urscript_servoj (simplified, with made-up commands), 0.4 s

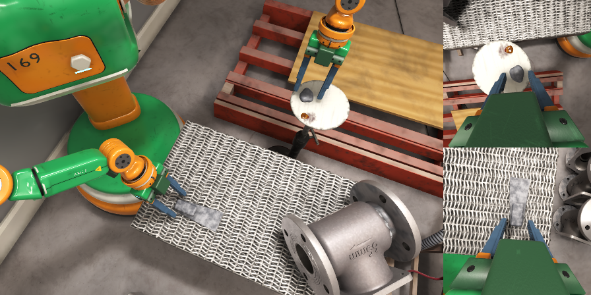R joints 57 -1 -117 86 30 -56 70, 291 90 305, 29 29 -91, 71 -70 1, 47. L joints 47 108 -90 76 134 -55 -97, 188 484 433, 16 -18 -97, -72 -69 1, 49. Torso joints 375. Camera 513 120 1036, -39 16 -90, 38 92 0
right: servoj([0.9939, -0.0234, -2.0369, 1.5083, 0.5249, -0.9737, 1.2245])
right: rq_move(105)
left: servoj([0.8186, 1.8925, -1.5742, 1.3316, 2.3304, -0.9621, -1.6872])
left: rq_move(100)
set_torso([0.375])

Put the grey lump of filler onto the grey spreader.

right: servoj([0.9765, -0.0315, -2.0415, 1.4711, 0.5168, -0.9504, 1.2161])
left: servoj([0.8205, 1.8760, -1.5959, 1.3262, 2.3390, -0.9400, -1.6940])
